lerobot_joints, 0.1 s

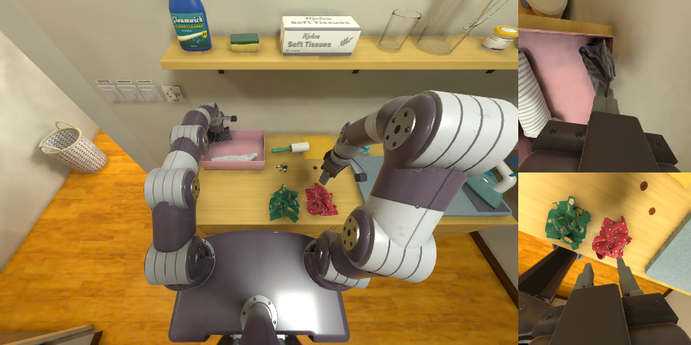R joints 14 2 22 117 0 39 -49, 351 -261 1111, 0 -1 -100, 57 -82 0, 44. L joints 2 55 30 32 1 35 79, 715 206 1016, 47 1 -88, 87 -14 47, 4. Torso joints 812. Base. Head 0 57. Camera 14 0 1674, 54 0 -84, 0 -100 0
{"right_j1.pos": 13.9, "right_j2.pos": 1.9, "right_j3.pos": 22.1, "right_j4.pos": 117.3, "right_j5.pos": -0.5, "right_j6.pos": 38.7, "right_j7.pos": -48.6, "right_grip.pos": 47, "left_j1.pos": 1.7, "left_j2.pos": 54.7, "left_j3.pos": 30.3, "left_j4.pos": 32.1, "left_j5.pos": 0.9, "left_j6.pos": 34.5, "left_j7.pos": 79.4, "left_grip.pos": 4, "t1.pos": 812.3, "forward.pos": 0.0, "left.pos": 0.0, "turn_left.pos": 0.0, "pan.pos": 0.1, "tilt.pos": 57.3}

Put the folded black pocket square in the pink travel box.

{"right_j1.pos": 13.9, "right_j2.pos": 1.9, "right_j3.pos": 22.1, "right_j4.pos": 117.3, "right_j5.pos": -0.5, "right_j6.pos": 38.7, "right_j7.pos": -48.6, "right_grip.pos": 47, "left_j1.pos": 1.6, "left_j2.pos": 56.0, "left_j3.pos": 29.3, "left_j4.pos": 31.4, "left_j5.pos": 0.4, "left_j6.pos": 35.5, "left_j7.pos": 78.8, "left_grip.pos": 6, "t1.pos": 812.3, "forward.pos": 0.0, "left.pos": 0.2, "turn_left.pos": 0.0, "pan.pos": 0.1, "tilt.pos": 57.3}
